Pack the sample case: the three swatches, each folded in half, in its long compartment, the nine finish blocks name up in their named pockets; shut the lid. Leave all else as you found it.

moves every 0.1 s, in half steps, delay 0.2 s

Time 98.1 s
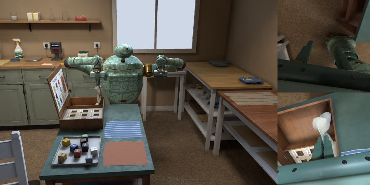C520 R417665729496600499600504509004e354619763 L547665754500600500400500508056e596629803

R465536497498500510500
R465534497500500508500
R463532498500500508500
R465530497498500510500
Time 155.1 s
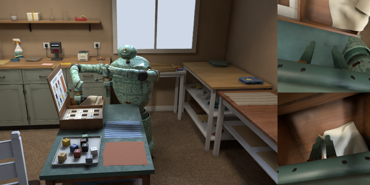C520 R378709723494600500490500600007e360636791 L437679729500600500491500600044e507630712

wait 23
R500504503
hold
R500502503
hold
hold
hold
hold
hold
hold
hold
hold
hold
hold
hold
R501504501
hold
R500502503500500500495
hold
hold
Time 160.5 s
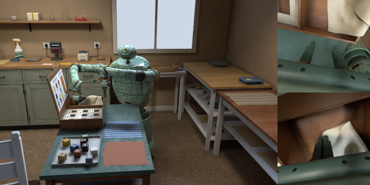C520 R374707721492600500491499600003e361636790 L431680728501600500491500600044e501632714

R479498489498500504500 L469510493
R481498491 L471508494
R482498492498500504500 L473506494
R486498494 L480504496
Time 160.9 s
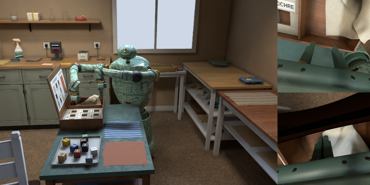C520 R370707719490599500491499600003e362636789 L424682726501600500491500600044e497634716

R490498495500500503500 L487504498
L493502498
hold
hold
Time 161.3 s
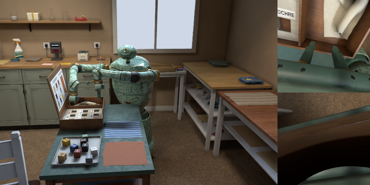C520 R367707717488599500491499600003e363636788 L420684725500600500491500600044e492636719

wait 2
L498508504500496500497
L494518508500494500496
L492530510500492500500
L492538510501490501500
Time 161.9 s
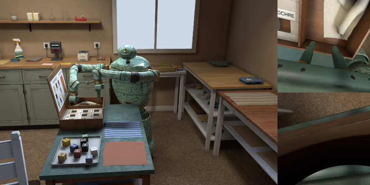C520 R367707717488599499491499600003e363636788 L420685726500600500489500599040e491637719

L492540510501488501500
L495542510500488500500
L498542507499490501497
L500540506499494501497
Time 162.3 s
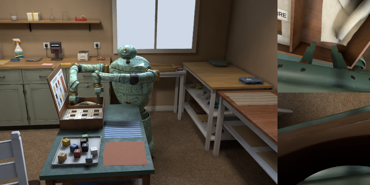C520 R367707717488599499491499600003e363636788 L418693727500600501481499598040e490642719

L500538503500494500500
L500534503
L501526501500498500500
L501518501500498500500
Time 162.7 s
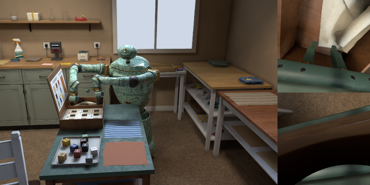C520 R367707717488599499491499600003e363636788 L418702728500600500476500597037e490647719

L500508500
hold
hold
L501500501
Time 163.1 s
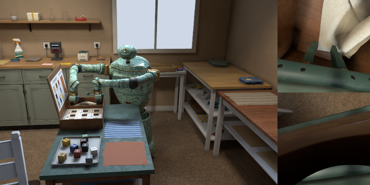C520 R367707717488599499491499600003e363636788 L418706728500600500475500597037e490648719

hold
L501500501
L501502501
hold
L500502500
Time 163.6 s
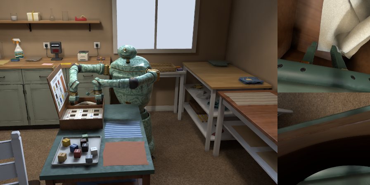C520 R367707717488599499491499600003e363636788 L418706728500600500475500597037e490649719

L500502500
L501502501
L501502501
hold
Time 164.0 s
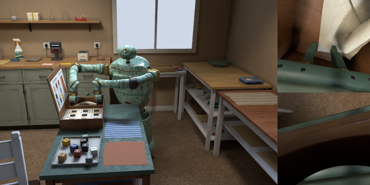C520 R367707717488599499491499600003e363636788 L418707728500600500475500597037e490649719

L501502501499500501492
hold
L500500500500500500500
L500502500
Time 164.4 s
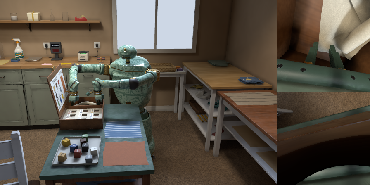C520 R367707717488599499491500600003e363636788 L418707728499600500475500597029e490649719

hold
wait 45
L500502500499500499490
hold
L501502499
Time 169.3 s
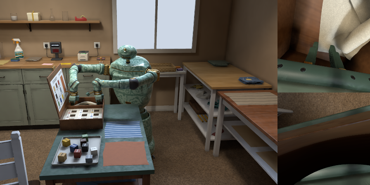C520 R367707717488599499491499600003e363636788 L418707728500600501475499597020e490649719

R500500500
L501502499500500500490
hold
L501502499500500500495
hold
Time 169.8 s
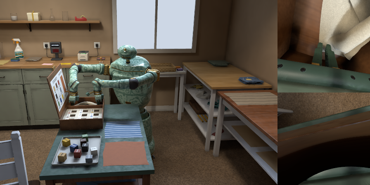C520 R367707717488599499491500600003e363636788 L418707728500600501475499597009e490649719

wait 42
L501500499
hold
L501502499
hold
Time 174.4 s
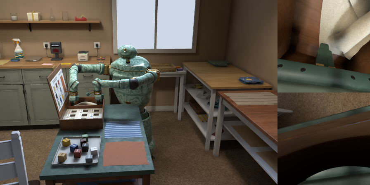C520 R367707717488599499491500600003e363636788 L418707728499600501475499597000e490649719

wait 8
L501500501497498500518
hold
L500500500500500500500
hold
L501502501500500500518
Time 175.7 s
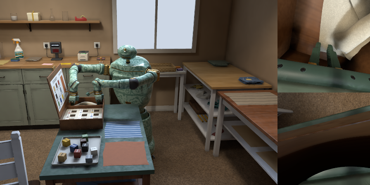C520 R367707717488599499491499600003e363636788 L418707728499600500474500597018e490649718

hold
L501500501
hold
L501500501500500500518
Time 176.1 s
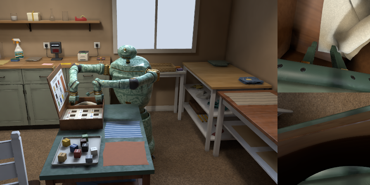C520 R367707717488599499491499600003e363636788 L418707728499600500474499597036e490649718

hold
hold
hold
L501502501499502499516
hold
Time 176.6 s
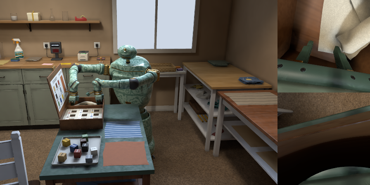C520 R367707717488599499491499600003e363636788 L418707728499600500474499597054e490649718

L500500503500500500500
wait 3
L500502500
hold
hold
L500494500
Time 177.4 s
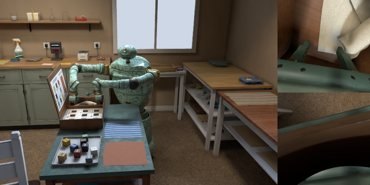C520 R367707717488599499491500600003e363636788 L418707728499600501475499597070e490649718

L501488501499500499497
L501480501
L503474500499502499489
L503470500
L501472501500500500490
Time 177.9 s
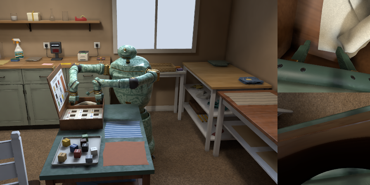C520 R367707717488599499491499600003e363636788 L418704728500600500475500597058e490647719

L501472501
L501474499500500500492
L503476500
L503476500500500500496
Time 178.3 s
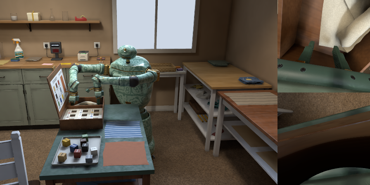C520 R367707717488599499491499600003e363636788 L418698728500600500475500597040e490643719

L501482501
L500488500
L500492500
hold
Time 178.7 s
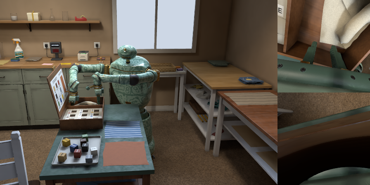C520 R367707717488599499491499600003e363636788 L418694728500600500476500597036e490641719

hold
hold
L501508501500498500500
L501518501
L501528501500496500500
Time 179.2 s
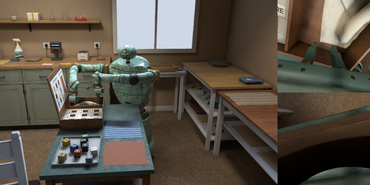C520 R367707717488599499491499600003e363636788 L418694728500600500475500597036e490641719

L501534504499494501500
L501538504
L501536504500496500500
L500526503500496500500
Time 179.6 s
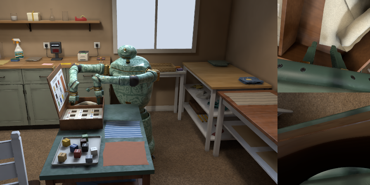C520 R367707717488599499491499600003e363636788 L418701728500600500472500596036e490645718

L500516503
L501508501
hold
hold
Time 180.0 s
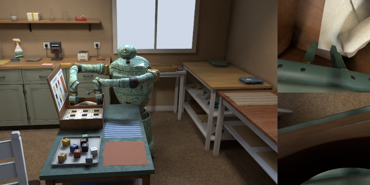C520 R367707717488599499491499600003e363636788 L418706729500600500470500595036e490647718

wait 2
L501500501
hold
L501502501
L500502500
L500502500
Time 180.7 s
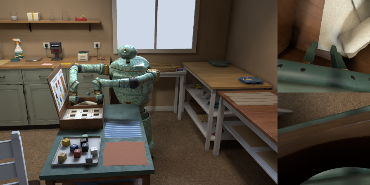C520 R367707717488599499491499600003e363636788 L418706729500600500470500596036e490648718

hold
L501502501
L501502501
L501502501
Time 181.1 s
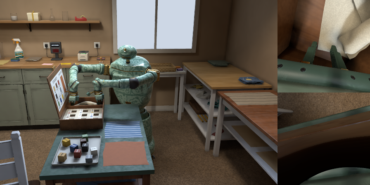C520 R367707717488599499491499600003e363636788 L418707729500600500470500596036e490648718

L501502501500498500488
hold
hold
hold
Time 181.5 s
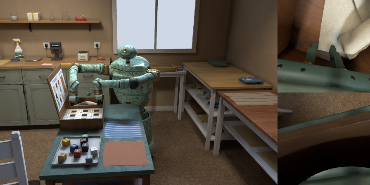C520 R367707717488599499491500600003e363636788 L418707729500600500470500595024e490648718

L501502499500500500490
L501500499499500499490
L501502499499500499497
hold
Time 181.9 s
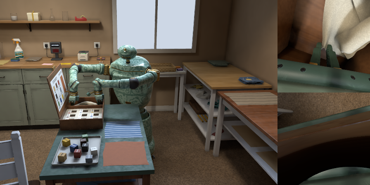C520 R367707717488599499491499600003e363636788 L418707729500600500470500595015e490648718

hold
hold
L501502499500500500494
L501502499499500501494
hold
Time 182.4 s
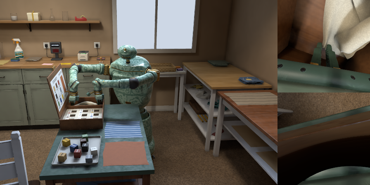C520 R367707717488599499491500600003e363636788 L418707729500600500470500595004e490648718

L501500499499500499495
L501502499
hold
hold
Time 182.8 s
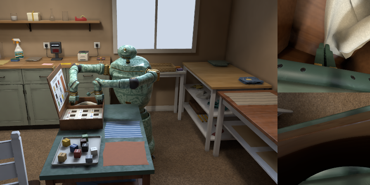C520 R367707717488599499491499600003e363636788 L418707729500600500470500595003e490648718

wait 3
R501486501 L502488496500504500500
R501470501 L500472492500510500500
R503454503500498500500 L502456490500514500500
R504446504 L502446490500518500500
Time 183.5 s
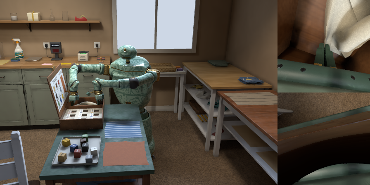C520 R367704717488599499491500600003e363634788 L418705728500600500473500596003e490647718

R504444504 L502442490500518500500
R503444503499500499500 L502444490500518500500
R501442501496500498500 L502442490497514500500
R501442499494500500500 L502442490494510500500
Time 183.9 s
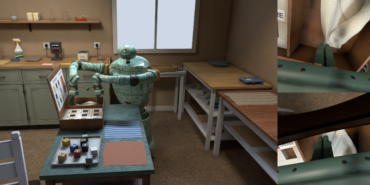C520 R368694718488599499491500600003e363630789 L419694726500600500484500599003e491642718

R503442500493500501500 L502440493493506498500
R501440499492500500500 L502440493493502498500
R501440499490500498500 L500440494492500500500
R501442499490500498500 L500442494489500499500
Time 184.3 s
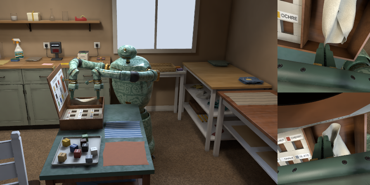C520 R368680717488599494491505599003e363622793 L419680723500600495491505599003e491633720

R501442499492500500500 L502442493490500498500
R500442497492500500500 L502442493490500498500
R502442496489500499500 L502440490489500499500
R502442496486500499500 L503440489489500499500
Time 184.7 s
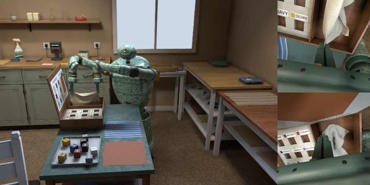C520 R368667717489599487491512599003e364618796 L419667722501599488491512599003e490624724

R500442492486500499500 L502440487486500499500
R501442486486498499500 L501442486485500498500
R504444483486498499500 L502442485486500499500
R504444480486500499500 L504442483486500499500
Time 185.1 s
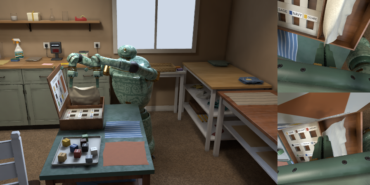C520 R368655714490597477490522597003e365614798 L419655719502598478491522597003e489616729

R504444478487500498500 L505444479485500498500
R503446476487500498500 L503446476486500499500
R503454476489500499500 L501452475489500499500
R504460475490500501500 L504458475490500498500
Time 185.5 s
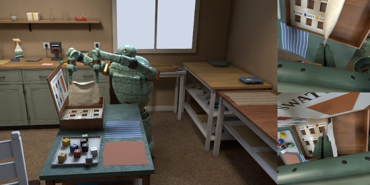C520 R368644710491595469491530595003e367611798 L420644715503595470491530595003e489611733

R504470478492500500500 L504468478492500500500
R502478485494500500500 L504478483494500500500
R500488492 L502488490
R500494497497500500500 L501496499497500500500
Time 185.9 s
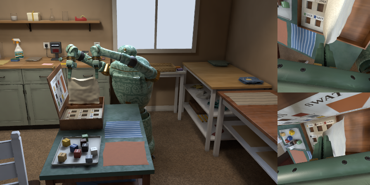C520 R369636704492592463491537593003e371609794 L420636709503593464492536593003e486609737

hold
hold
hold
hold
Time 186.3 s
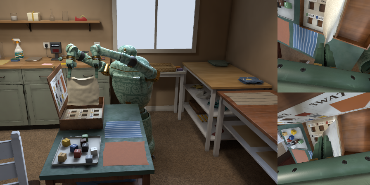C520 R369636704492592462491538592003e371609794 L420635709504593463492538592003e487609737

R501500501
hold
hold
hold
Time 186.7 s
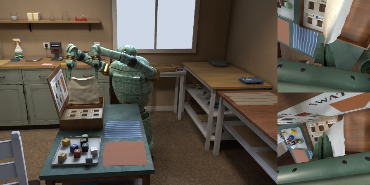C520 R369636704492592462491538592003e371609794 L421635709503593463492537592003e487609737

hold
hold
hold
hold
